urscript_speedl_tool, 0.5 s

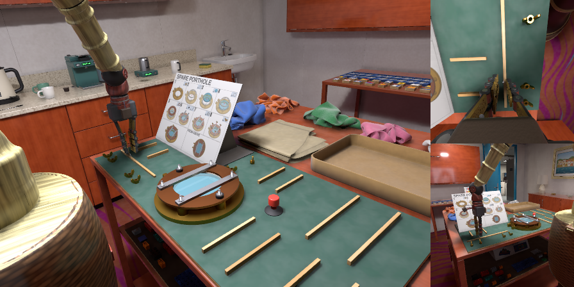R -361 433 1018, 0 100 0, -79 0 -62, 18. Base. Camera 487, -3 40 92, 100 8 0

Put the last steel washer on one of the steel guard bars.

speedl(in_tool([-0.002, -0.001, 0.029, 0.02, 0.01, 0.00]), a=5)
rq_move(220)
set_base([0.000, 0.000, 0.000])
